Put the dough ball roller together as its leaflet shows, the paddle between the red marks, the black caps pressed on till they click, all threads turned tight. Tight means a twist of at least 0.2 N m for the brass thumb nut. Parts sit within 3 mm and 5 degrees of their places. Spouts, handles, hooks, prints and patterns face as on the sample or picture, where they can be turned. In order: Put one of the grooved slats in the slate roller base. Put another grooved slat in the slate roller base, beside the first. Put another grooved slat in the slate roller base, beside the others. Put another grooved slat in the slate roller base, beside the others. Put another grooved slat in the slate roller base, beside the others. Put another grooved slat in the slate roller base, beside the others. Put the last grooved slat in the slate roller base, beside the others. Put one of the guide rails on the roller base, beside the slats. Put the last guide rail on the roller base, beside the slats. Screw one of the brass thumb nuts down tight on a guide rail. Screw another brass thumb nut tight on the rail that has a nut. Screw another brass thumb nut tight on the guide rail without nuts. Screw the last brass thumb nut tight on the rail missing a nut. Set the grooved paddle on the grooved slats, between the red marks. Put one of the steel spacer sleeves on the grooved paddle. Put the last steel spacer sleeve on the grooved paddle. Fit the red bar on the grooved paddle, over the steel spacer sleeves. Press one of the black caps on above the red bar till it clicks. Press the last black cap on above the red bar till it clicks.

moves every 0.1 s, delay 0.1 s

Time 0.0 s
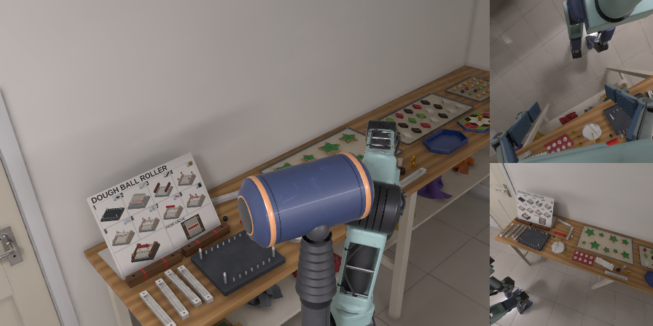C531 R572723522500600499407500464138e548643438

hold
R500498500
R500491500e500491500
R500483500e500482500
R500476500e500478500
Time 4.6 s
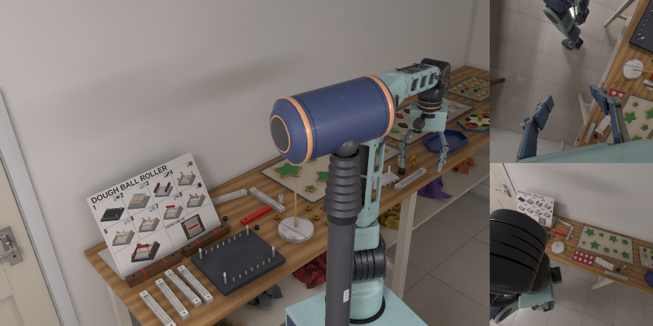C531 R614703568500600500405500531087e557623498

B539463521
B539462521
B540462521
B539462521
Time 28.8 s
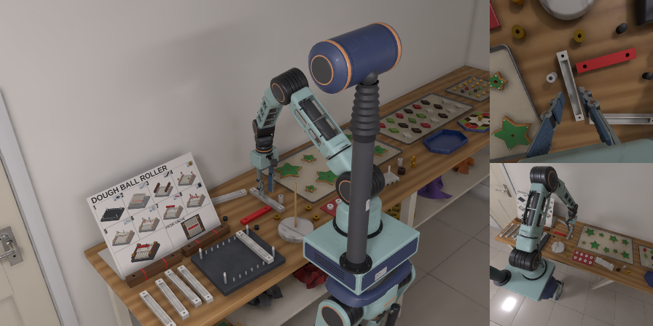C531 R503789668500600500422500437036e524655611

R501517498
R501513500
R500508500
hold
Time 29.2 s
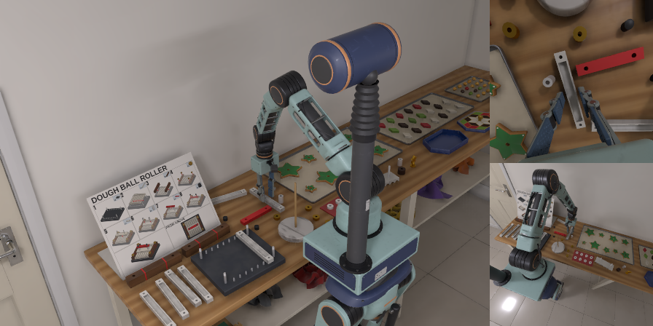C531 R503796667500600500422500438036e523659613

hold
hold
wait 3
R500500500500500500474
hold
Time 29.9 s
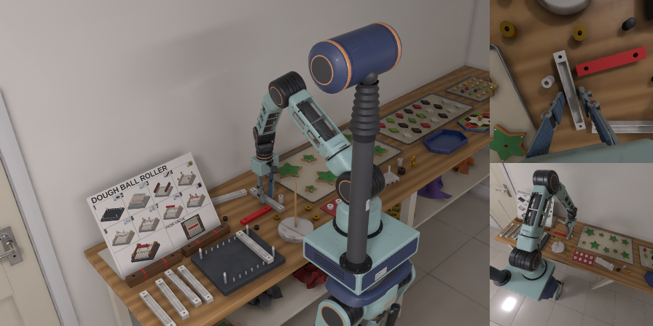C531 R503796667500600500422500438036e522659613

hold
hold
hold
hold
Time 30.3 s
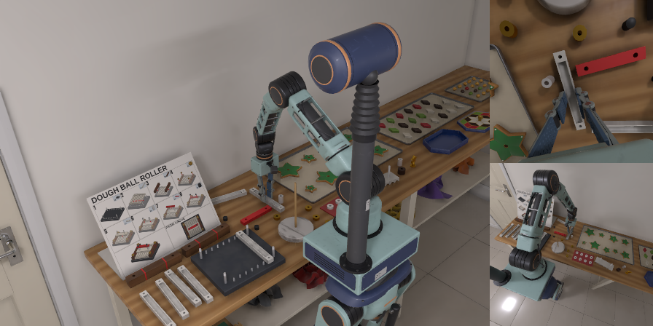C531 R503796667500600500422500438023e522659613

hold
hold
R500488500
R500476500
R501463499
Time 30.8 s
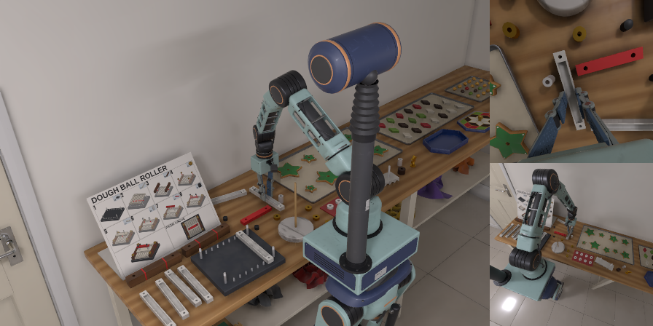C531 R503793667500600500422500438023e523658612

R500458498
R498463492
R496475482
R492487466499501500500e499484474
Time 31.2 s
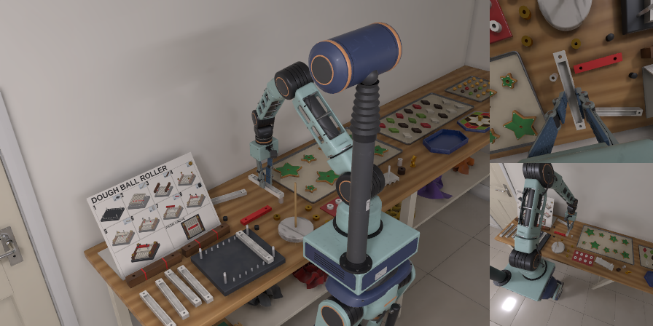C531 R503777664500600500422500438023e527649605

R488495452
R486500442
R485500439500501500500
R486500439499502500500
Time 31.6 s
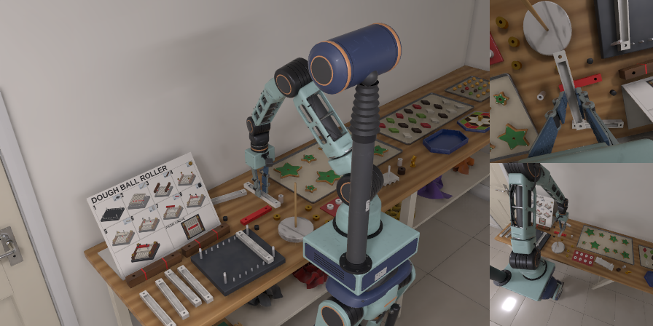C531 R498775643500600501421500439023e527641592

R485500437
R485501437499501500500
R485500437499501500500
R486500439499501500500
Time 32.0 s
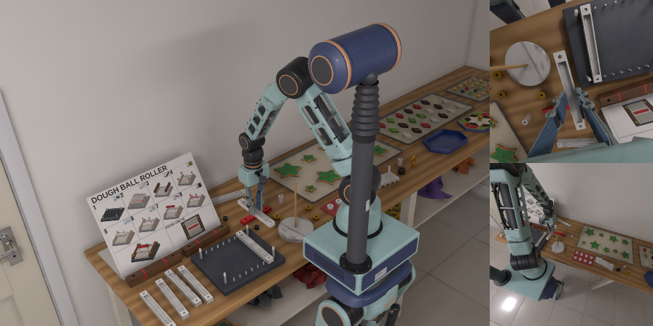C531 R492775616500600501420500441023e527635578

R487500441499501500500
R488501448
R490503457499501500500
R493512472
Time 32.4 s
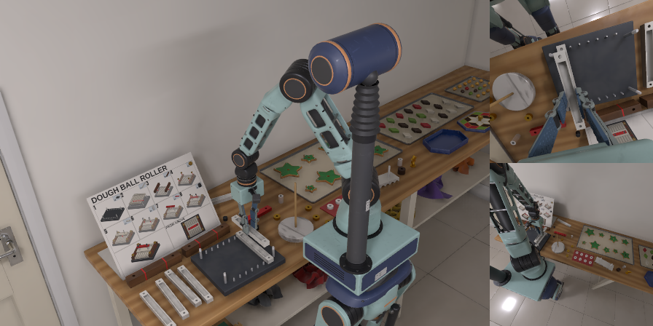C531 R487776592500600501419500441023e528633566

R497521485
R498520494
R499514499
R500507500
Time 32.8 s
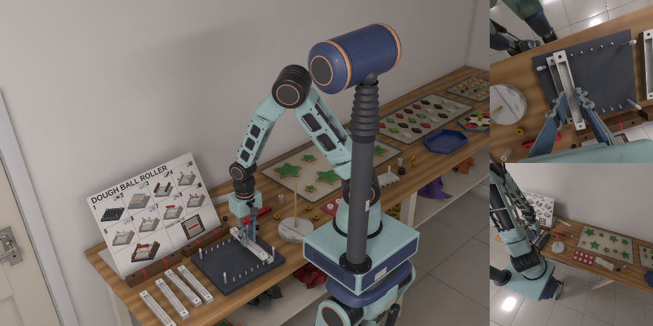C531 R486783586500600500419500442023e522636564

hold
hold
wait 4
R499502500
R499504501
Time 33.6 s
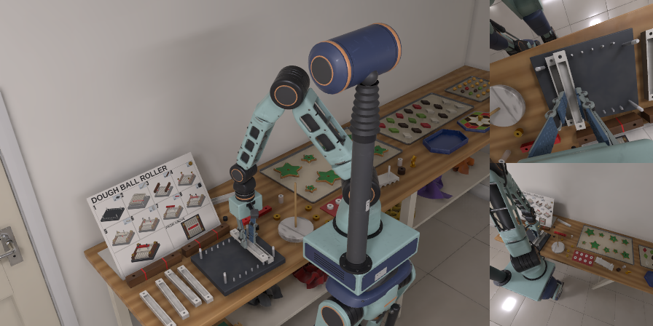C531 R486784586500600500419500442023e521636565

R499506501
R500507500
R500507500
R500506500
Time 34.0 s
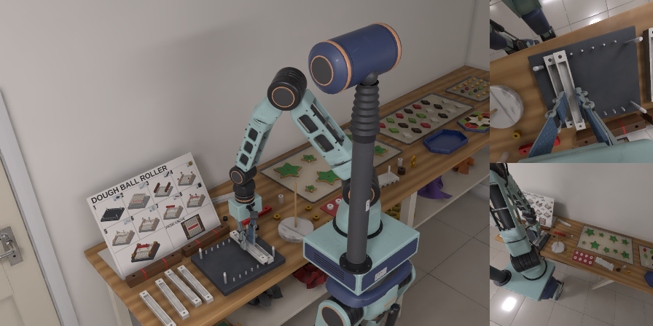C531 R485787587500600500419500442023e519638566

hold
R500501500
hold
hold
R500501500500500500510
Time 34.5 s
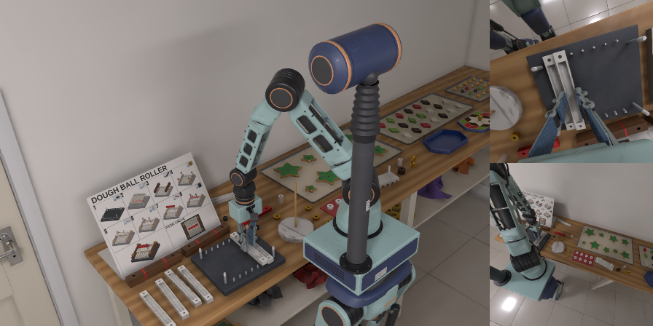C531 R485788586500600500419500442023e518639566

hold
hold
hold
hold
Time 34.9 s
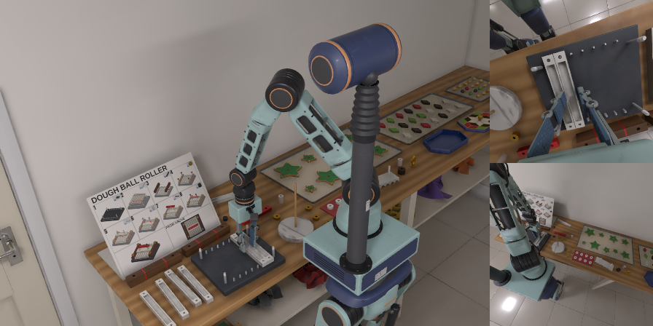C531 R485788586500600500419500442032e518639566

hold
R500491501
R499479505500498500500
R496469517500492500500
R493466530500486500500
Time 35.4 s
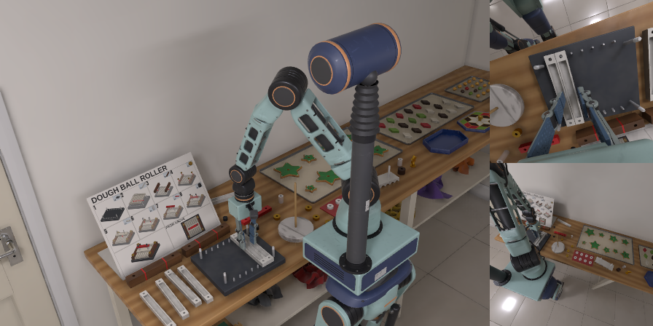C531 R485784587500600500419500441033e521636565

R491473540500483500500e510495512
R490483541500482500500
R491491535500484500500
R492494531501486500500
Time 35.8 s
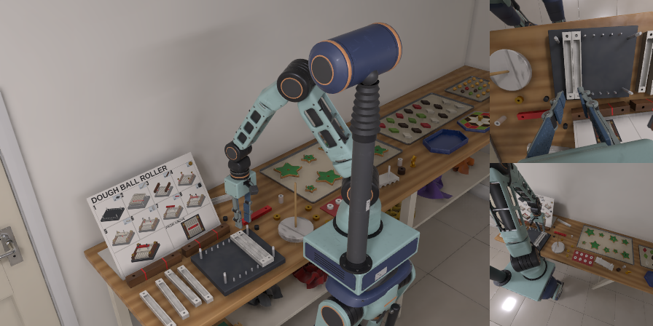C531 R481772602500600499435499424033e526634570

R491495535501484500500
R489496544501480500503
R487498553500477500500
R486500559501474500500
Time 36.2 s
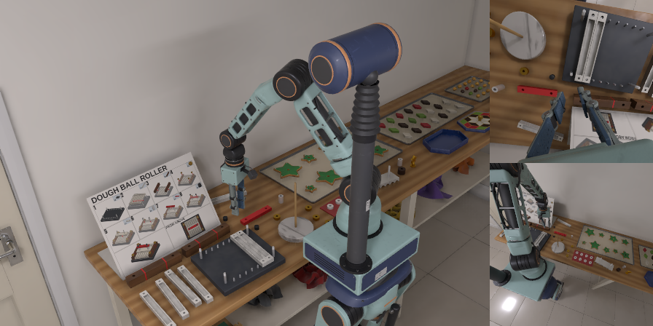C531 R477770618500600500457500410034e524637579

R486502558501474500500
R487503553501476500500
R489504543501481500500
R492505535501484501500
